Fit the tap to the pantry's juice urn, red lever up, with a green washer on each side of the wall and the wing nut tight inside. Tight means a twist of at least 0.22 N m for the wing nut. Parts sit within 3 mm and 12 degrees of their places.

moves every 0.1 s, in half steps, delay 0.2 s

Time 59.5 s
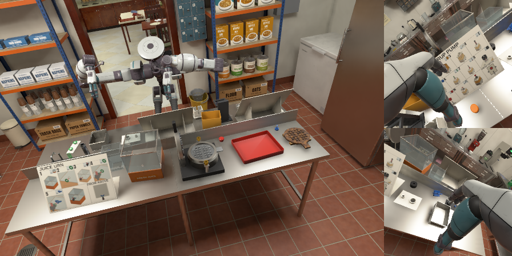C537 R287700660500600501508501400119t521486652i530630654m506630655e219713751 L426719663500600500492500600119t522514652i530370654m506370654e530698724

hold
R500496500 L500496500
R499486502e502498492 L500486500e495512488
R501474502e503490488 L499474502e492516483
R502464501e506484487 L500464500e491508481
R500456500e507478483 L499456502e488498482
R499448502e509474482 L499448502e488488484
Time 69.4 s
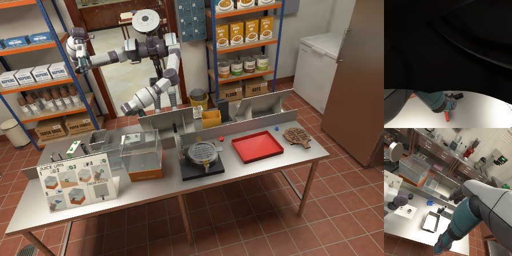C537 R287649660500600501508501400119t521486652i530630654m506630655e225672744 L365777663537593507518500402032t521479653i522406655m509446593e433697690

Le475438493
Le472440497
Le469442498
Le464440503
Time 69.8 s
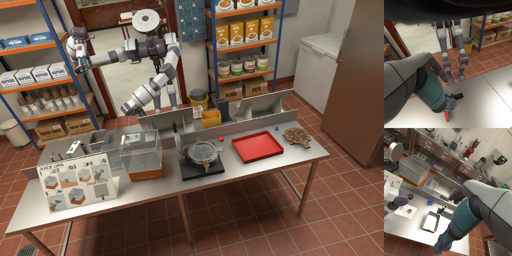C537 R287649660500600501508501400119t521486652i530630654m506630655e225672744 L366777664537592507518500402032t521479653i522406655m509446593e429685688

Le470456502
L501498498
hold
hold
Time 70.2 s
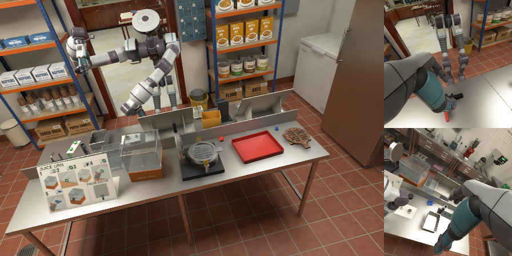C537 R287649660500600501508501400119t521486652i530630654m506630655e225672744 L365777663537593507518500402032t521479653i522406655m509446593e422673688

hold
hold
L499518498
L498536493500502500500e499548502
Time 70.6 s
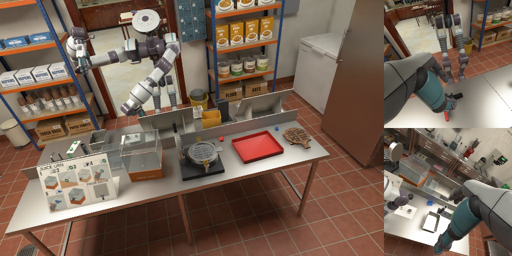C537 R287649660500600501508501400119t521486652i530630654m506630655e225672744 L366777663537593507518500402032t521479653i522406655m509446593e422673688

L498544491e505564503
L500540492e507560504
L500534494e505546505
L500530500e503538505
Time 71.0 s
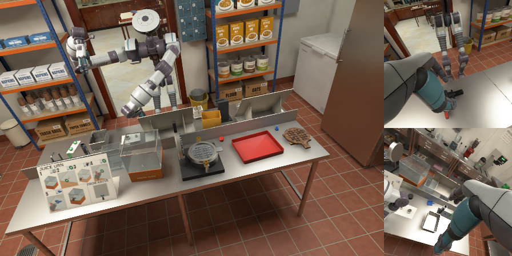C537 R287649660500600501508501400119t521486652i530630654m506630655e225672744 L365783662537593507518501402032t521479653i522406655m509446593e422681689

L499518502
hold
hold
hold
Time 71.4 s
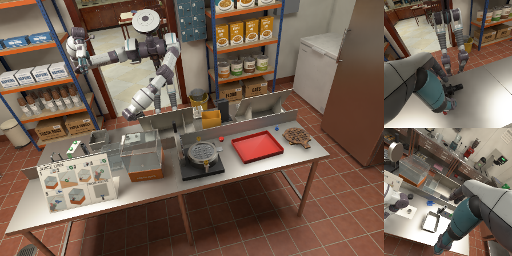C537 R287649660500600501508501400119t521486652i530630654m506630655e225672744 L365789662537593507518501402032t521479653i522406655m509446593e422689689

L501502498t500496500i500504500
L501504498t500494500i500505500e506512502
Li500505500e508512502
Lt500496500i501505500
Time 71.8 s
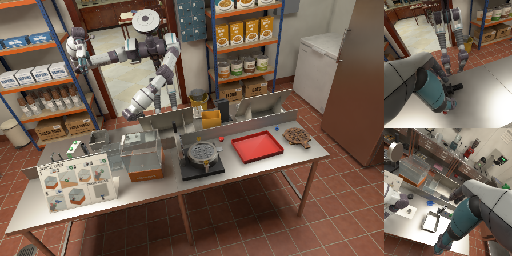C537 R287649660500600501508501400119t521486652i530630654m506630655e225672744 L365789662537593507517500402029t521477653i522408655m509446593e422689690

Lt500496500i501505500
Lt500496500i501505500
Lt500496500i500505500
Lt499496500i500505500
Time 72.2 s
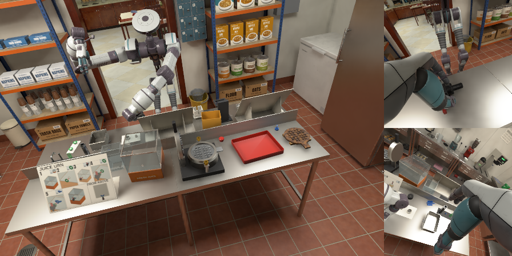C537 R287649660500600501508501400119t521486652i530630654m506630655e225672744 L365789662537593507517500402021t522472653i523414655m509446593e423691690

Lt499495500i500505500
Lt500495500i501505500
Lt500495500i501505500
Lt500496499i500504499
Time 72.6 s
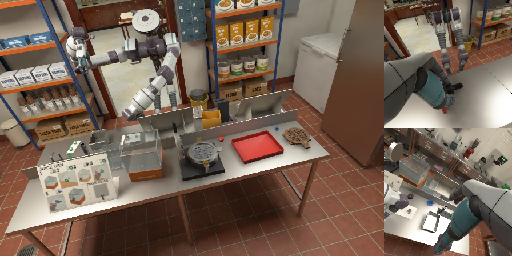C537 R287649660500600501508501400119t521486652i530630654m506630655e225672744 L365789662537593507517500402014t521467654i523420655m509446593e423690690

Lt501486496i502513496m500500497
Lt502481494i503518494m500501496
Lt501489497i502510497
Lm500500496
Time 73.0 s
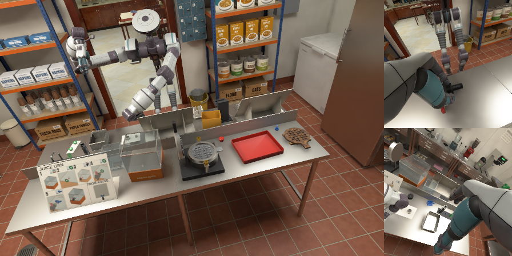C537 R287649660500600501508501400119t521486652i530630654m506630655e225672744 L365789662537593507517500402010t521465653i524422655m509446591e423691690

Lm500500496
Li501510497m500500496
Lm500500496
hold
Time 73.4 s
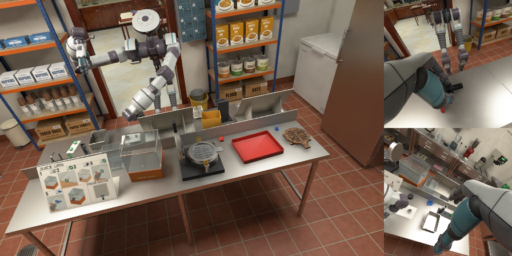C537 R287649660500600501508501400119t521486652i530630654m506630655e225672744 L365789662537593507517500402010t521464653i524422655m509446586e423691690

Lm500500496
hold
Lm500499497
Ri499500500m500492500
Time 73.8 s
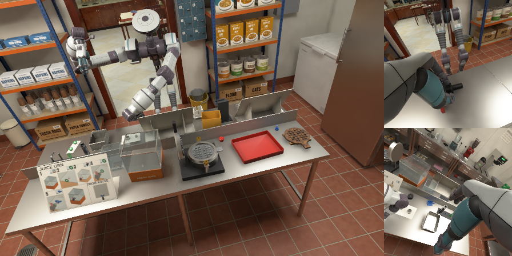C537 R287649660500600501508501400119t521486652i530630654m506630655e225672744 L365789662537593507517500402010t521464653i524422654m509446582e423691690

Ri496500500m500468494
Ri493500499m501439471 Lm500499499
Ri493500499m502437446
Rm502462453
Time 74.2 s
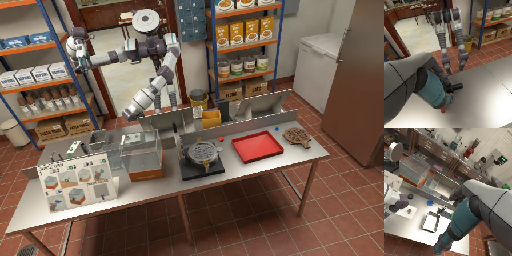C537 R287649660500600501508501400111t521486652i527629654m506607651e225672744 L365789662537593507517500402010t521464653i524422654m509445580e423691690

hold
Rm501497491
Rm501499493
hold
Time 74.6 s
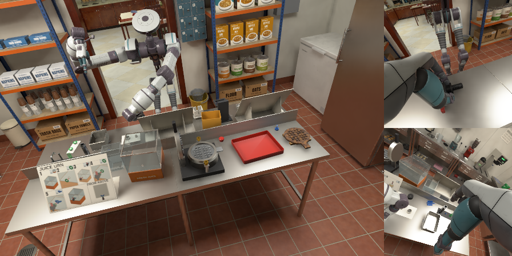C537 R287649660500600501508501400085t521486652i522629653m508555599e225672744 L365789662537593507517500402011t521464653i524422654m509444579e423691690

Rm500500497
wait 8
R502502499501500498500
R509506498502500494500
R514510495503498490500
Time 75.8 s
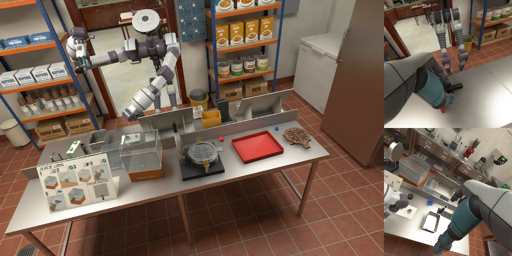C537 R287649660500600501508501400085t521486652i522629653m508554593e225672744 L365789662537593507517500402011t521464653i524422654m509444579e423691690

R518514494504498486500e499502504
R523518492505500483500e495504509
R529520493508500479500e496506507
R535522493509500473500e496512507
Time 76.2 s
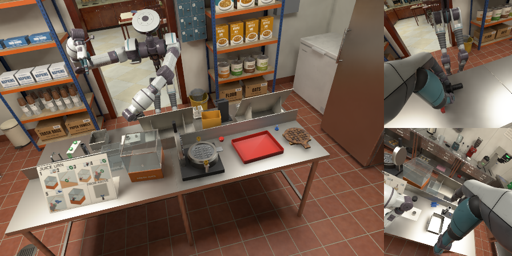C537 R290651659508600503509502400085t521486652i522629653m508554593e225673744 L365789662537593507517500402011t521464653i524422654m509444579e423691690

R539522492510500470500e495512509
R542522490512500464500e495512511
R546522492515502460500e495514511
R548520492518504455500e494516513 L500500500
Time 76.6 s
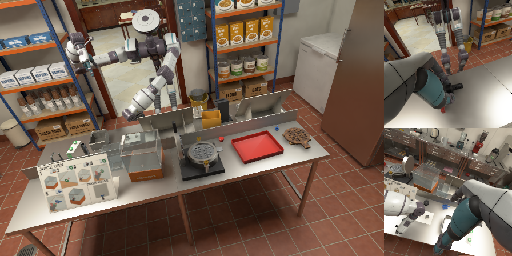C537 R299656658526596510510507401085t521486652i522629653m508554593e225675745 L365789662537593507517500402011t521465653i524422654m509444579e423691690

R550516493521506452500e494516513 Lt502489497
R548512492524510448500e494518515 Lt502490498
R546506490530512444500e494518515
R543500487532514440500e493518517
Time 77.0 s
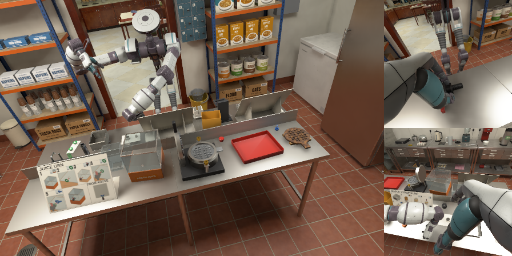C537 R310659657554582520511518402085t521486652i521629653m508554593e224678747 L365789662537593507517500402011t522464653i524422654m509444579e423691690

R536496481535516437500e493518519
R528490474540520434500e492520521
R517484467545524431500e492518523 Lt502489497
R505482458550526429500e492518523
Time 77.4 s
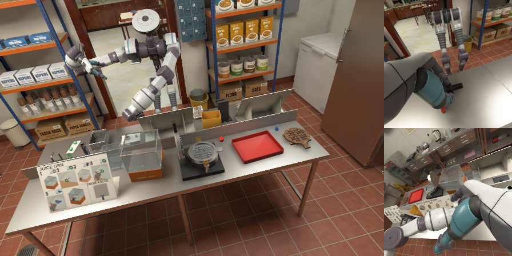C537 R320657654583547529512536407085t521486652i521629653m508554593e223681750 L365789662537593507517500402011t522465653i524422654m509444579e423691690

R487482447555528426500e491518525
R469486436559530425500e491516527 Lt501490498
R452494425564534424500
R434504414566536422500
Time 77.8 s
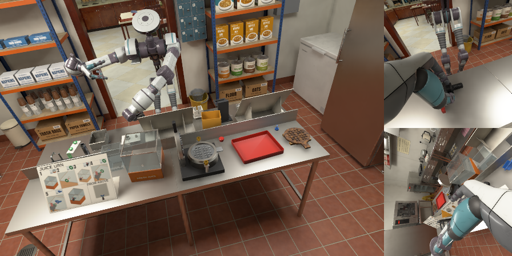C537 R321651645598493519520560423085t521486652i521629653m508554593e222685753 L365789662537593507517500402011t522464653i524422654m509444579e423691690

R415520407569538421500
R396540400573540420500e493512527
R378564399576542419500e492510529
R362588403576544417500e492508529
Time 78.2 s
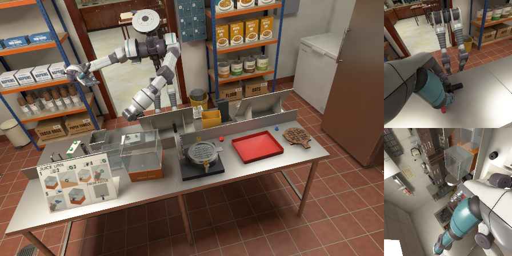C537 R306650626580443480541575448085t521486652i521629653m508554593e220689758 L365789662537593507517500402011t522465653i524422654m509444579e423691690

R351616413576546417500e492510529
R343638423576548417500e493508527
R340656439575550414500e494506523
R343666458573552414500
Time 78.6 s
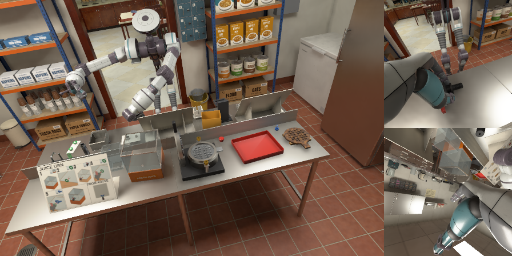C537 R276669604529436429570565470085t521486652i521629653m508554593e219691763 L365789662537593507517500402011t522465653i524422654m509444579e423690690

R353668477568554415500
R368666492564554416500
R390658502560554415500
R413642510554554413500
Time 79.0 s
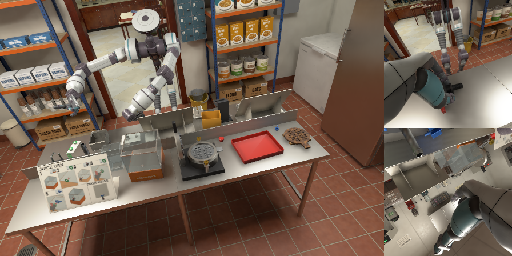C537 R243704595472478407588532466085t521486652i521629653m508554593e218693767 L365789662537593507517500402011t522465653i524422654m509444579e423690690

R442628516550552412500e509528488
R471616517548550413500
R497602518546546415500
R520586518544542419500
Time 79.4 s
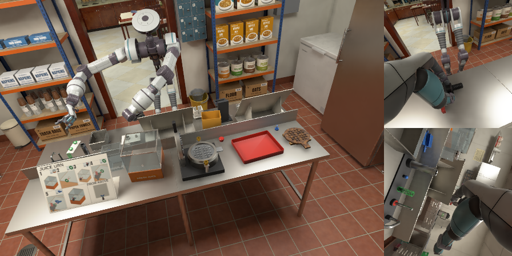C537 R226735598445537425580497440085t521486652i521629653m508554593e219697766 L365789662537593507517500402011t522465653i524422654m509444579e423691690

R536574520543536423500
R546562521542530428500
R546550523541526439500
R539538525539520446500
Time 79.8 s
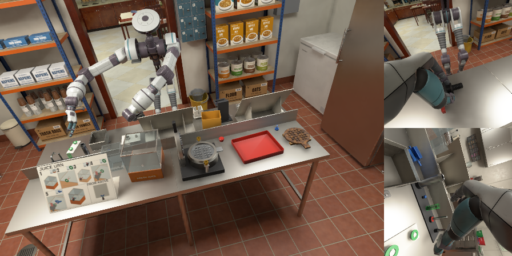C537 R231754604463583458552481417085t521486652i521629653m508554593e223703760 L365789662537593507517500402011t522465653i524422654m509444579e423691690

R527526524537512456500e512502470
R508520523532504467500e508490471
R489508518527498478500e507484473
R473502518520494487500e504482478
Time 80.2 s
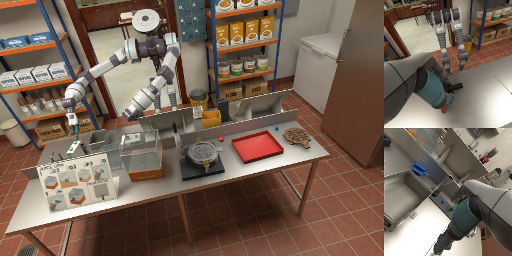C537 R239762610492599486536490407085t521486652i521629653m508554593e226706754 L365789662537593507517500402011t522465653i524422654m509444579e423691690

R463496515512492493500e500478484
R457496513509492496500e500478492
R456492511504492499500e499478489
R456492511504492501500e498480493
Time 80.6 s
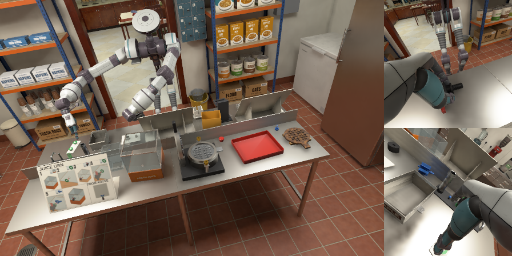C537 R234763614501600498539498408085t521486652i521629653m508554593e226702750 L365789662537593507517500402011t522465653i524422654m509444579e423691690

R458490511502492501500e497482495
R458490511502492501500e499484496
R463490509501494502500e499484496
R469492508501494502500e499486496
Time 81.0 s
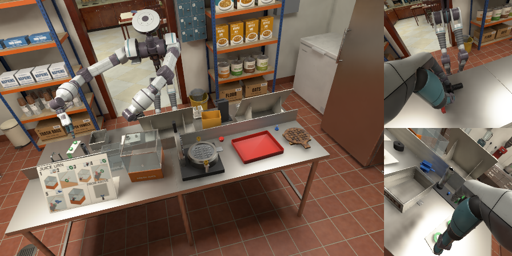C537 R225761616502600500545499411085t521486652i521629653m508554593e226698748 L365789662537593507517500402011t522465653i524422654m509444579e423691690

R473494507499496502500e498492499
R476492506499496502500e498490499
R482496506e499492498
R489496503500498500500e501494498
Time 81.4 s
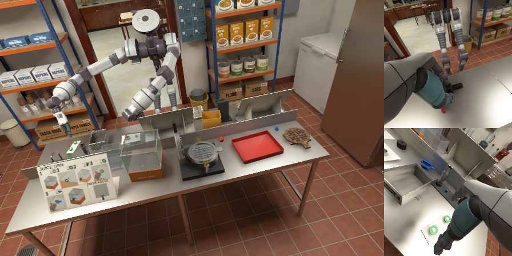C537 R219759618500600500548500412085t521486652i521629653m508554593e226695748 L365789662537593507517500402011t522465653i524422654m509444579e423691690

hold
R498500499
R500502500
hold
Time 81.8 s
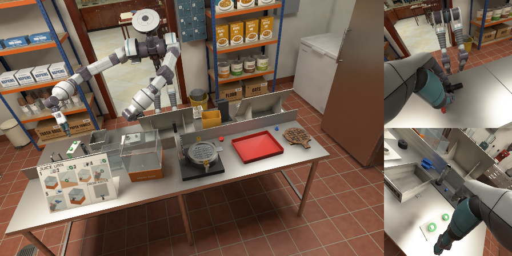C537 R217758618500600500549500413085t521486652i521629653m508554593e226694748 L365789661537593507517500402011t522465653i524422654m509444579e423690690

hold
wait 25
Ri500497501 L500498500
R500504500t500503501i500489502 L500488500
R500506500t500507502i500486502 L500478500e518498496
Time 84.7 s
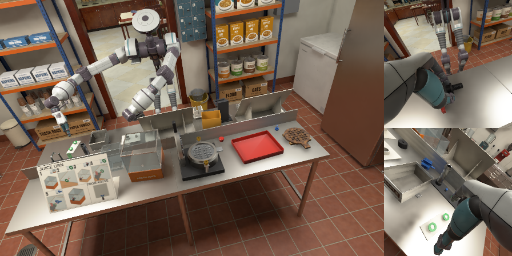C537 R217758618500600500549500413085t521486652i521629653m508554593e226694748 L365789662537593507517500402011t522465653i524422654m509444579e423691690

R500508500t500510501i500487501 L500466500e526500497
R500506500t500511501i500489500 L500460500e528504497
R500504500t500510500i500490500 L499452498500498500500e525500498
R500508500t500510500i500490495 L500454500501494498500e527506501
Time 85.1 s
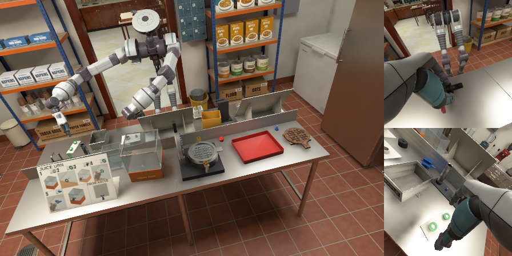C537 R217760618500600500549500413068t522495654i522613655m508554593e226695748 L365785662537593507517500402011t522465653i524422654m509444579e426690689

R500510500t500510499i501490489 L498456499499482496500t501487497i502512497e527510501
R500508500t500509499i502490485 L499460496496470491500t501485496i502515496e529512501
R500508500t500508496i502493488 L499468496497464489500t502482495i503517495e525506498
R502508501t501509489i502496492 L499472496497462489500t502480494i503520493e523494498
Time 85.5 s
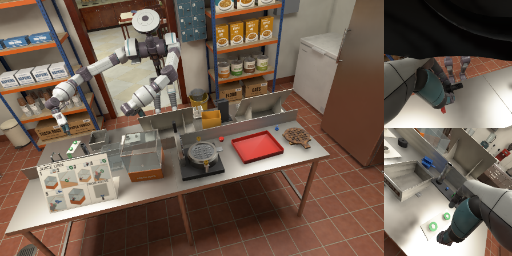C537 R217761618500600500549500413048t522508653i522598647m508554593e226695747 L365775661538592509526499403011t522464653i524422655m509444579e431691689

R500506500t502511483i501498496 L500470494497462489500t503478493i504522492e524484496
R498504499 L500468494496462491500t503477492i504523491
R500510500t501504491i500499499 L499472496496464491500t503477493
R500508500t500500501 L500470492496462491500
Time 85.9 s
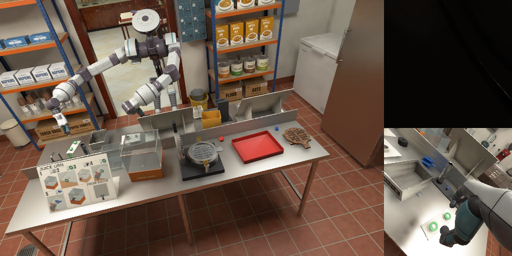C537 R217762618500600500549500413031t524522639i525592636m508554593e226696747 L365768661542589517550493413009t522464653i524423654m509444579e436690689

R500508500t500504500i501494498m500500497 L500470494499462489500
R500508500t500501498i499500500m500500499 L502472494498462491500
R500506500t500502498i500498500 L500470494498462491500
R499506502t500499498i499503501m500500502 L500470492498462491500
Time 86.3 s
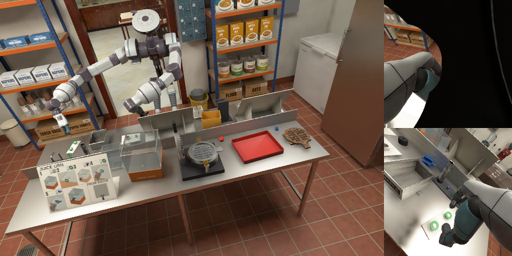C537 R217764618500600500549500413026t524525636i525589634m508554591e226697747 L365762660543586527570487430009t522464653i525423654m509444579e442687688

R500508500i500502500 L501472490502462492500
R500508500 L501472490506462493500
R500508500 L503472490508462494500
R500508500 L503472490506462493500
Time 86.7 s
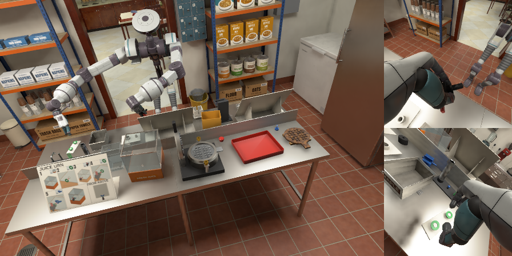C537 R217766618500600500549500413027t524525634i525591635m508554593e227697747 L365756659540583538585482450009t522464653i525423654m509444579e448684688

R500508500 L503470490506462493500t503483495i501516494m500500499e534482503
R500508500 L505470491508462494500t503487497i500512496e534480503
R500506500 L503472490508462494500t503488497i501511497
R500508500500498500500 L503474490506462493500t502490497i501511497
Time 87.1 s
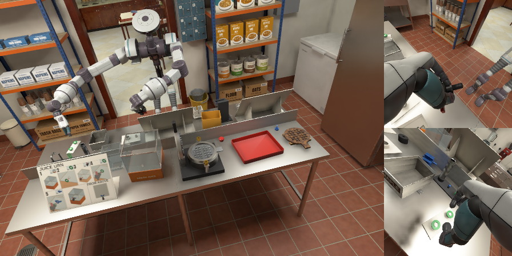C537 R217767618500600500549500413028t524525633i525592635m508554593e227698747 L365750657532579552594479474010t522464653i524423654m509444578e454683689

R500508500 L503472490506462493500t502487496i502513496
R500508500 L505470491508462494500t502484496i502516495
R500506500 L505472491509462496500t502482495i503519494e541482509
R500506500 L505472489509462496500t502479494i503521493
